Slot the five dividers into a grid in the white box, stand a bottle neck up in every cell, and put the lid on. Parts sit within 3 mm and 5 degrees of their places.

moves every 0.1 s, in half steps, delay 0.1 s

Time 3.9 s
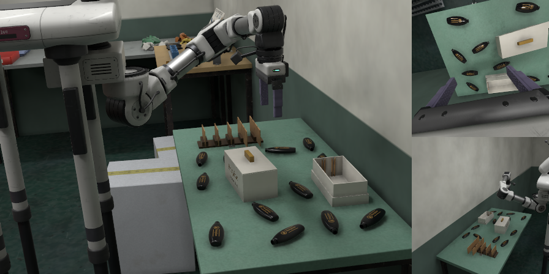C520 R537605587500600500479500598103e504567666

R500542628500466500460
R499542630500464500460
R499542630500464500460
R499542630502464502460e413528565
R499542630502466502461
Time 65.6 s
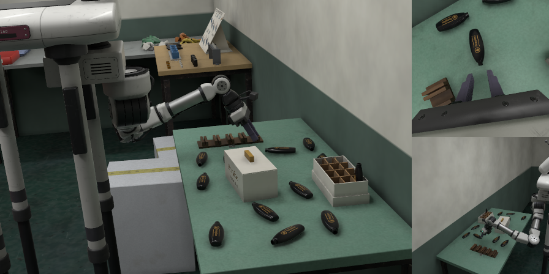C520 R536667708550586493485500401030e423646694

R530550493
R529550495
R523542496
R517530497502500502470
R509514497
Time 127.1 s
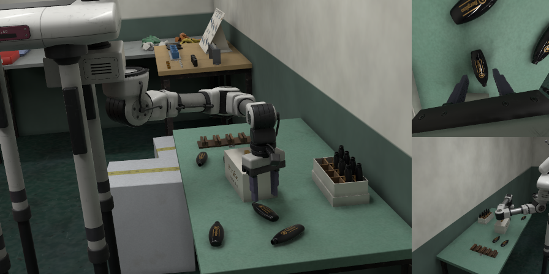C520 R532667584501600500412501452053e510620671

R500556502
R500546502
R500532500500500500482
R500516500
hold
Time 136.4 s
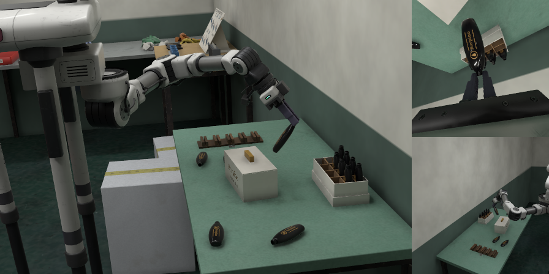C520 R560626622560579485525500597012e462596694

R519496505
R543494509
R563494514
R565502514
R549508512
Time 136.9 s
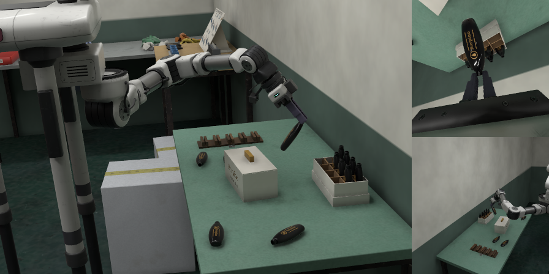C520 R568625624560579485525500597012e466596692

R527508506
hold
hold
hold
R505500505499498494500
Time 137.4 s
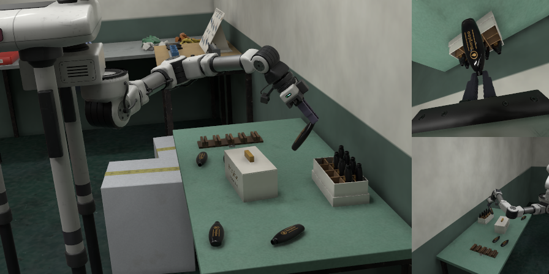C520 R574626625560579485525500597012e470596690

R514500512498496486500
R532500525495488467500
R549500538494482448500
R556500545490480438500
R554502545490482436500e469638503
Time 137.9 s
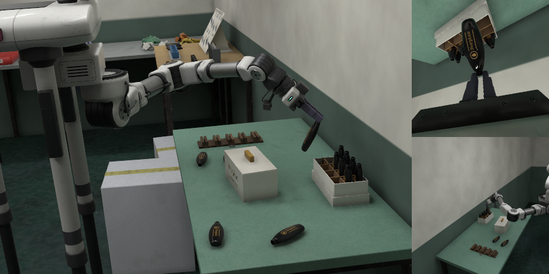C520 R581626630576564488517498599012e466603693

R541520535490486448500e475644490
R529542523494490463500e481624481
R514558512497494479500e483590481
R505564505e484568483
R500566502
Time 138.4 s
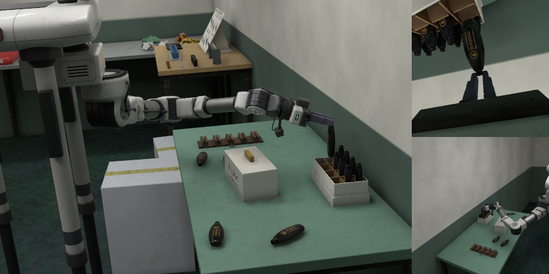C520 R590633638595530495506500600012e460632691

R500564500
R500560500
R500550500e487550480
R500536500e489552478
R500520500e491542480
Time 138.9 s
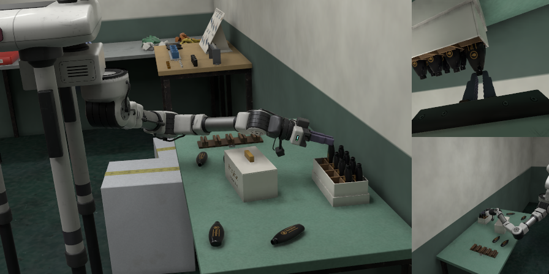C520 R590649638595529495505500600012e457644687

R500508500e496522489
hold
R500500502
hold
hold
R500500500500500500518
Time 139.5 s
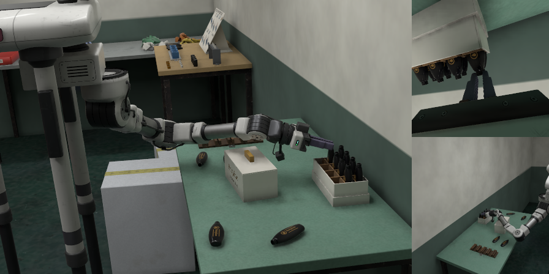C520 R590651638595530495505500600012e456650684

hold
hold
hold
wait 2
R494492499
R486478500
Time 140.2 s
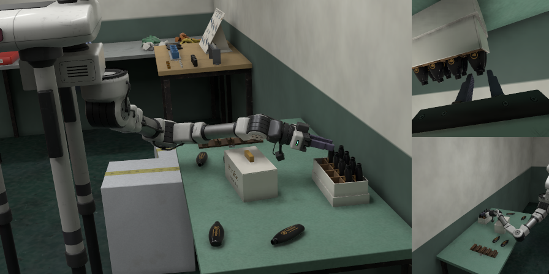C520 R590651638595529495505500600030e456650684

R475464504491498507500
R466460513479492515500
R456470519461482530523
R449492528440470547500
R446510534426456559500
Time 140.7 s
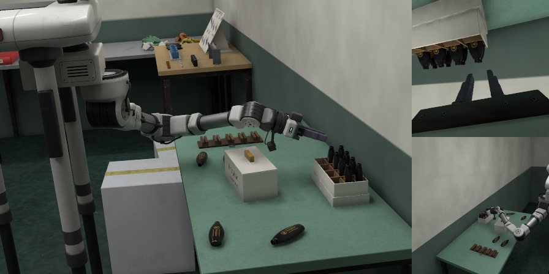C520 R583644640592538496499514599030e454645688

R443516537425446563500
R441516539429436564500
R439514539435428565500
R439514539443420564500
R439512539453416563500
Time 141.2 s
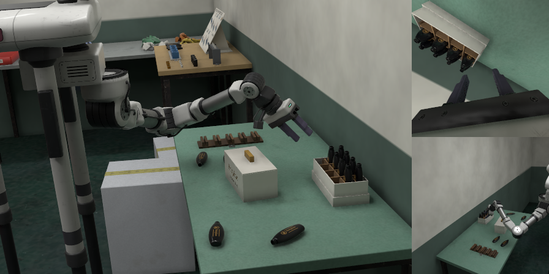C520 R568647650563578497439552560053e458640689

R439510539462410563500e531438509
R437508539472406562500e518394525
R437506540481404558500e503364533
R439504541488404549500e489358529
R443502539493402533500e474376524
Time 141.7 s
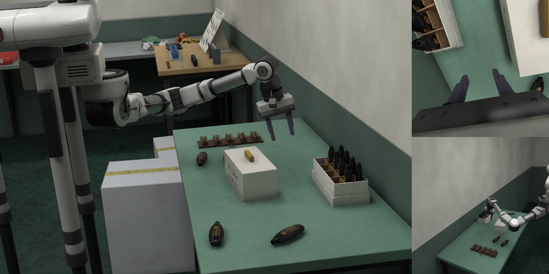C520 R553649659516599500403515480053e464620692

R447502540495400515500
R449502538497402506500
R449502538498402502500
R452502537500402500500e445490517
R452502537500402500500e443494517
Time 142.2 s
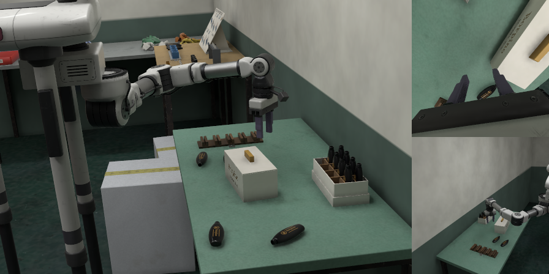C520 R539650669500600500451500413053e454604698

R454502535500408500500
R458500534500416500500
R463504528500424500500
R465502529500426500500
R465502527500428500500
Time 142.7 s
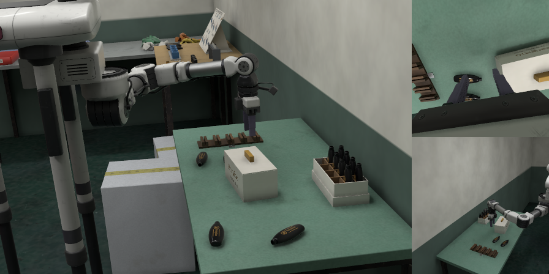C520 R528650677501600500526500404053e441604701

R465502527500432502500
R468502525500436502500
R470502524500440500500
R470512524500440500500
R468528525500436500500
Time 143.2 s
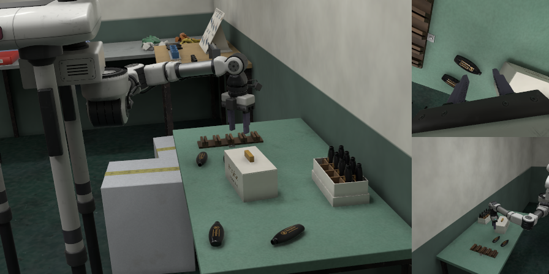C520 R519651684500600500576500435053e431603702

R468542525500434500500
R468550525500436500500e460532500
R472554522500446500500
R479552517500458500500
R486536510500472500500
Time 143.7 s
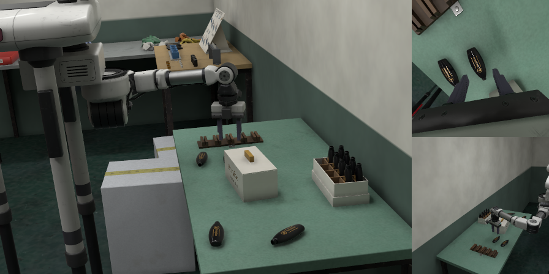C520 R511661690500600500599500483053e422609702

R493520503
hold
R500500500
hold
R500502500
R502520498
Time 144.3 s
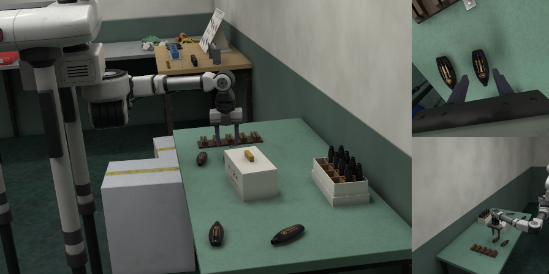C520 R510666691500600500600500496053e419612702

R503540496
R503554496
R502556498
R500546498
R500532500500500500482
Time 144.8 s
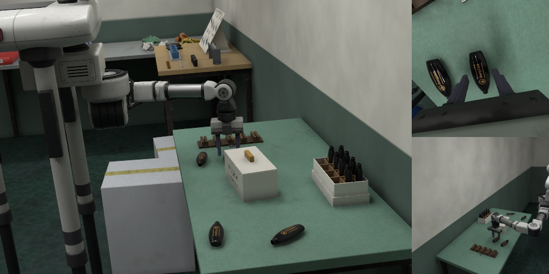C520 R510676691500600500600500495053e420616702

R500516500
hold
hold
hold
hold
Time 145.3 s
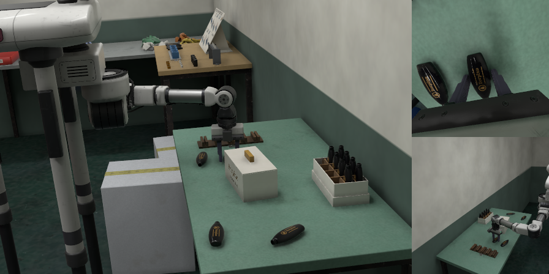C520 R510680691500600500600500495041e420618701

R500498500
R500486500
R502474498500498500500
R517472495500488500500
R539478486500472500500
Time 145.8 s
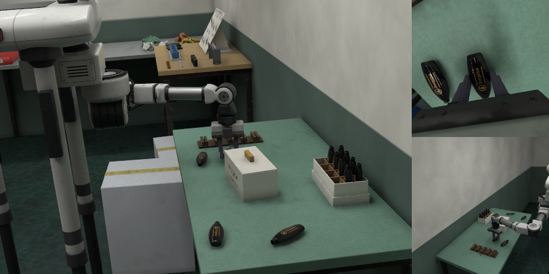C520 R511677691500600500600500496040e420617702

R571488473500450500500
R599496461500432500500
R615502454500422500500e620512485
R611504455500422500500e613516478
R584516467500438500500
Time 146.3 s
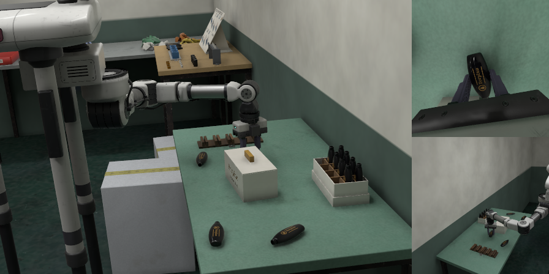C520 R532675682500600500589500547040e440617700

R554524478502460498500
R526528490502480498500
R509520495
R502510500
R500504502
